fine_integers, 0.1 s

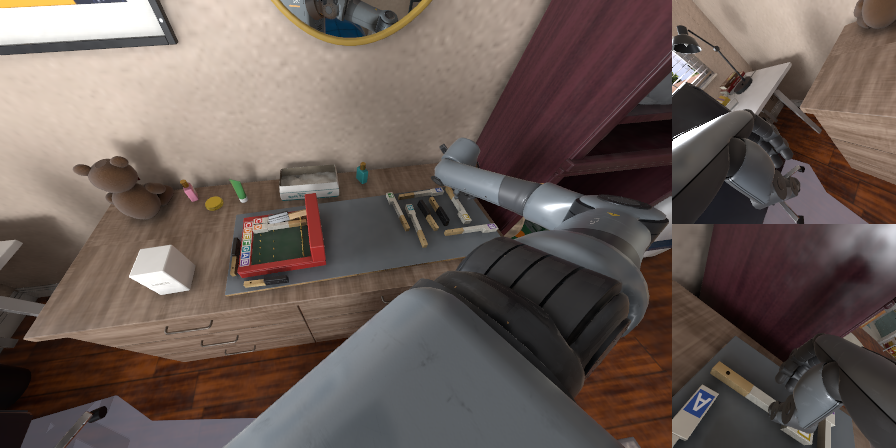R 290 -777 69, 1 0 -100, -50 -87 -1, 24, tips 16 27 124, 25 67 124, 6 67 125, -13 40 66. L 440 452 175, 1 -1 -100, -90 -43 -1, 23, tips 17 -27 124, 25 -67 125, 6 -67 125, -14 -68 121. Base. Head -38 52. Camera 110 -82 648, 49 -36 -79, -61 -79 -2
28988,-77734,6861,-30323,8077,-152,2354,1641,2682,12359,2532,6670,12437,560,6702,12497,-1311,4026,6642,43956,45249,17485,26520,-16777,308,2334,1718,-2689,12367,2532,-6679,12450,560,-6665,12462,-1442,-6763,12110,0,0,0,-6550,9025

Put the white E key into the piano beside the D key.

28970,-77782,6658,-30317,8100,-156,2292,1653,2685,12362,2523,6675,12434,560,6695,12500,-1328,4024,6652,43969,45252,17516,26522,-16777,316,2347,1722,-2657,12374,2537,-6647,12490,560,-6682,12469,-1491,-6797,12115,-13,14,3,-6548,9024
